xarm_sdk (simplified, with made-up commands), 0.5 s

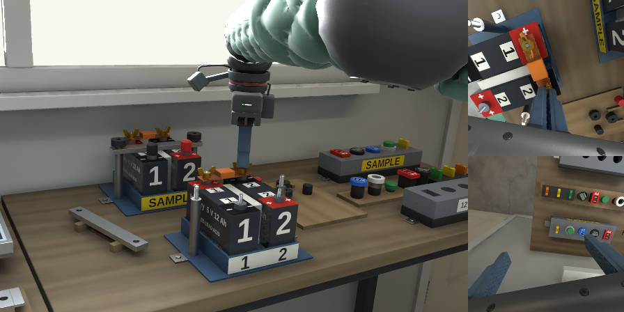R 661 -301 343, 0 0 -100, 0 100 0, 110. L 774 342 133, 0 -1 -100, 61 -80 1, 2. Base. Camera 250 1044 400, 59 -76 -29, -78 -63 6
right.set_servo_cartesian([660.7, -301.2, 343.3, -180.0, -0.1, 180.0])
right.set_gripper_position(850)
left.set_servo_cartesian([773.8, 342.2, 133.2, 179.7, 0.4, 37.2])
left.set_gripper_position(18)
base.move(0.0, 0.0, 0.0)

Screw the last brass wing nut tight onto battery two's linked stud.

right.set_servo_cartesian([660.8, -301.0, 343.4, -179.9, -0.1, 180.0])
left.set_servo_cartesian([773.9, 342.3, 133.6, 179.9, 0.0, -24.5])
left.set_gripper_position(3)
